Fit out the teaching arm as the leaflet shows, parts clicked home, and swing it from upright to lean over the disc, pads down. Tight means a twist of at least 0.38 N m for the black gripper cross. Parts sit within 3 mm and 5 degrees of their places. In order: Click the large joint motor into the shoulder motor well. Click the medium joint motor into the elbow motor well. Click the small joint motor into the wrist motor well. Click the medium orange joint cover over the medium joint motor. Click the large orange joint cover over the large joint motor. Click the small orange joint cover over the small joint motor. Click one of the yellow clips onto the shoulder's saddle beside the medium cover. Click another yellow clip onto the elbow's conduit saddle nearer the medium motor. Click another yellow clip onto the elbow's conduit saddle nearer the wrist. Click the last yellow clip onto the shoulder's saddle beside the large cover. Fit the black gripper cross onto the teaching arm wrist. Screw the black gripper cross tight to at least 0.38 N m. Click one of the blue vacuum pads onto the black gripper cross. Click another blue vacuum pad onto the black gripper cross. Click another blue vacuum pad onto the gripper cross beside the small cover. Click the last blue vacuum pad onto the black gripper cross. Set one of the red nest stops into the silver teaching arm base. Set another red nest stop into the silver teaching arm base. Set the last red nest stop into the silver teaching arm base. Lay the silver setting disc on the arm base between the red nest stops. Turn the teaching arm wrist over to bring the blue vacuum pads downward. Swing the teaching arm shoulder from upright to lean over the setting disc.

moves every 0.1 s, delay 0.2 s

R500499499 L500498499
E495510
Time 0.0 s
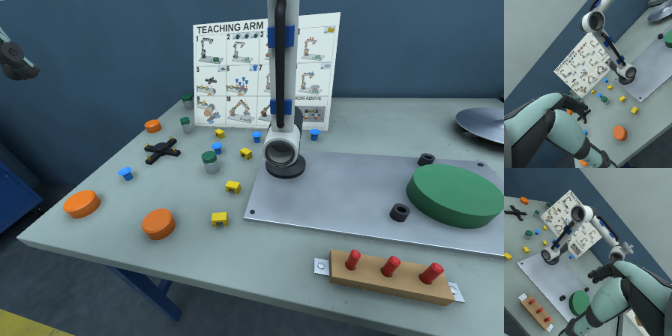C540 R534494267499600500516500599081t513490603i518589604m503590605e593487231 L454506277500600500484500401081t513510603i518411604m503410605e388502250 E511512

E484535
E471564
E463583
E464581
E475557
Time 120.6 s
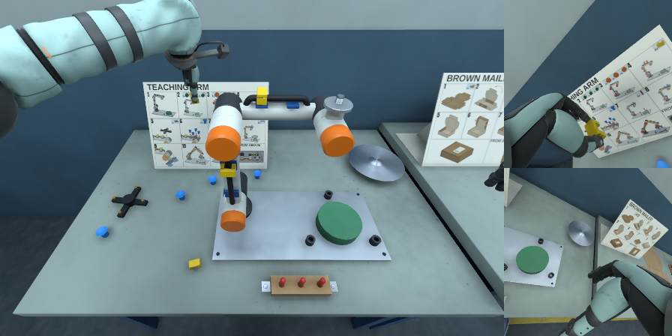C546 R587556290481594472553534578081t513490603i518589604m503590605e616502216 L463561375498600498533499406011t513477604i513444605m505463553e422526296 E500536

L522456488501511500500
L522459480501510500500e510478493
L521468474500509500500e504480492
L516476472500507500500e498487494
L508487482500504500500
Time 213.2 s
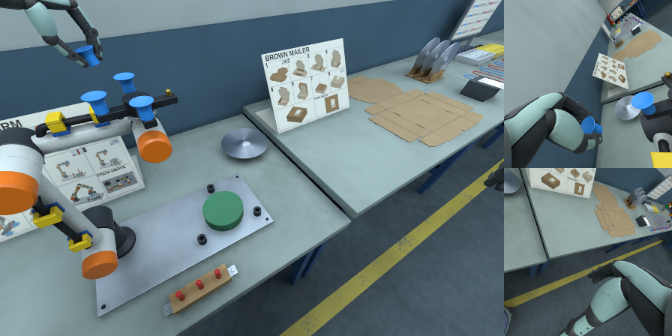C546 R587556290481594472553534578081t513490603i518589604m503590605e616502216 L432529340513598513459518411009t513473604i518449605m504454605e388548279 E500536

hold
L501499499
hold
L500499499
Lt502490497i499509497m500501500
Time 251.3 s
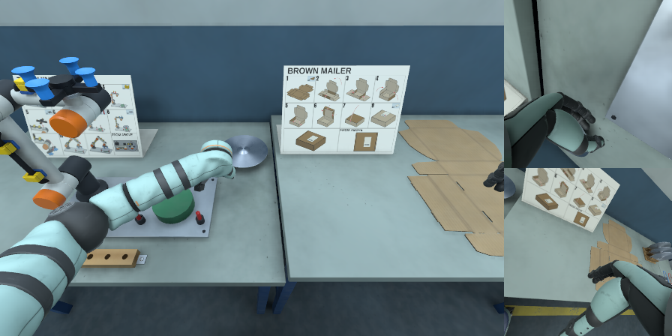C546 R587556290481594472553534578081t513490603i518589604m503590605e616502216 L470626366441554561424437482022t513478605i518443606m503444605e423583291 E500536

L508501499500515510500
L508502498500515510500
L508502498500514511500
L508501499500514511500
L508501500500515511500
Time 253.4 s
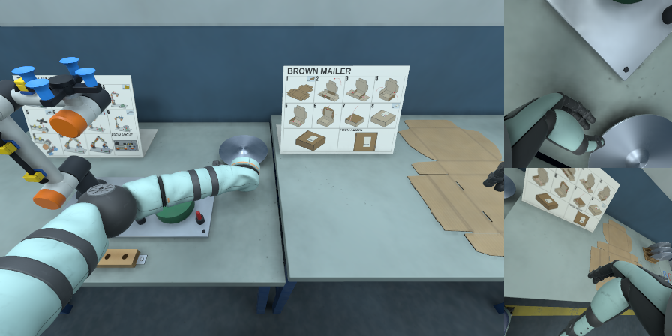C546 R587556290481594472553534578081t513490603i518589604m503590605e616502217 L491632370499528596500404528022t513478605i518443606m503445605e436577296 E500536

L498500521502501499500
L499500524
L498500521t500495500i500503500m500501501
L498501513t500493500i500506500m500504501
L499500505t500493500
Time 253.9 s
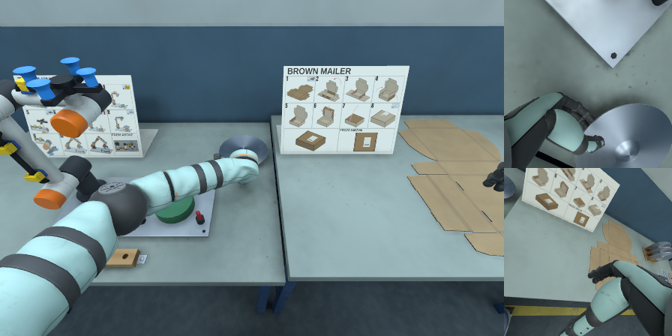C546 R587557290481594472553534578081t513490603i518589604m503590605e616502217 L491632379501528596500404528022t513478605i518443606m504445605e441576297 E500536

L499499502t500493500i500506500m500505500
Lt500494500i500506500m500506500
Lt500494500i500506500m500506500
Lt500494499i500507499m500506499
L499498499t500494497i499504498m500502498
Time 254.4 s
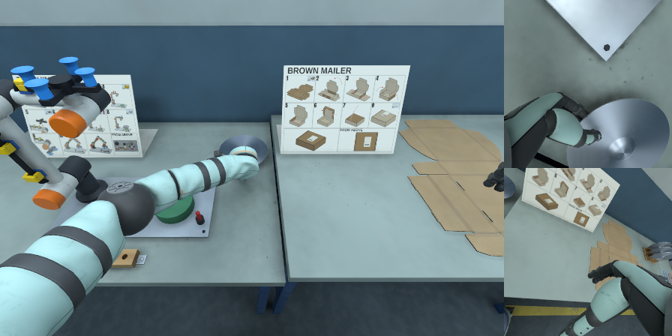C546 R587556290481594472553534578081t513490603i518589604m503590605e616502216 L491632382500527596500404527004t513468605i518452606m504452606e445576296 E500536

Lt502479490i499513494m500506496
Lt505465478i498522487m500511493
Lt506461473i497527483m501514492
Lt506463474
Lm503514492
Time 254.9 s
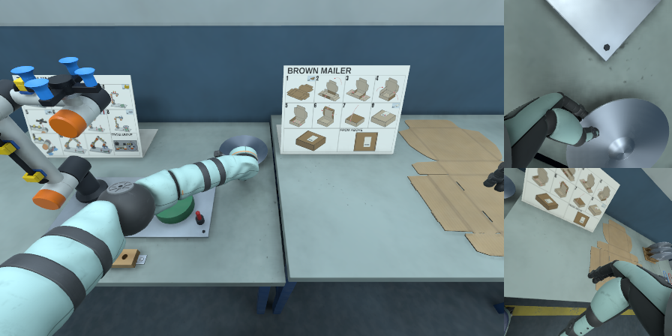C546 R587556290481594472553534578081t513490603i518589604m503590605e616502216 L491632382500527596500404527000t513464604i518455605m502454605e445576296 E500536

hold
hold
L499498498
L498497497
hold
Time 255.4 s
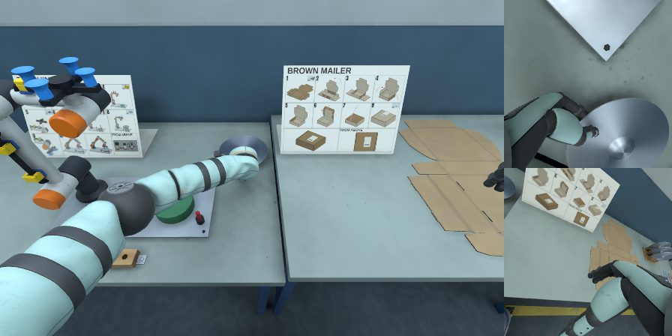C546 R587556290481594472553534578081t513490603i518589604m503590605e616502216 L491632382500527596500404527000t513463603i518455605m505454605e445576296 E500536

hold
hold
L499493499505500500500
L499488499511500500500
L499486498512500500500
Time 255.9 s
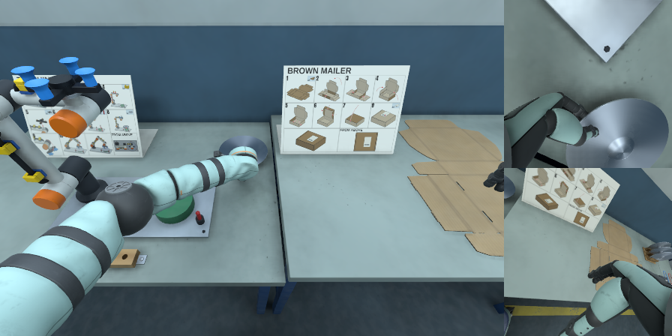C546 R587556290481594472553534578081t513490603i518589604m503590605e616502216 L491631381500526597500403526000t513463603i518455605m505454605e444576296 E500536

L499485498510500499500
L499485499509500499500
L499485498508500500500
L497484493505500501500
L494482487503500501500
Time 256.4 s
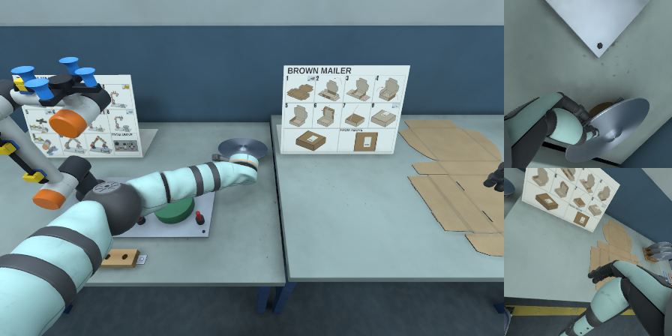C546 R587556290481594472553534578081t513490603i518589604m503590605e616502216 L491624381500507600499400507000t513464604i518456605m505454604e439576296 E500536

L488479478501500502500
L484478469499500503500e470491499
L483479466
L485482469500500501500
L491489481
